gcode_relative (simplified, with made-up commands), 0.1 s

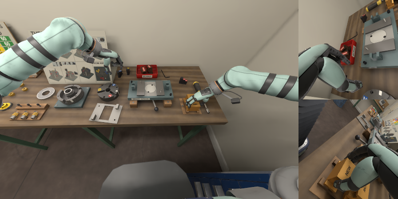R 418 -279 53, 0 0 -100, 7 100 0, 45, tips 13 10 104, 20 68 105, 6 68 105. L 569 110 183, 0 0 -100, -59 81 0, 29, tips 12 -10 104, 12 -68 106, 5 -36 62. Base. Camera 157 -9 488, 59 -7 -80, -9 -100 1

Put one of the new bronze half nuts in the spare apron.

T1 G91 G1 X0.2 Y0.8 Z3.8 A0.0 B0.0 C0.0 S30.1
T1 M100 (thumb) 0.1 1.8 -0.3
T1 M100 (index) -0.1 -2.7 -0.4
T1 M100 (middle) -0.8 -2.3 -0.4
T2 G91 G1 X0.2 Y-0.3 Z-0.1 A0.0 B0.0 C0.0 S29.2
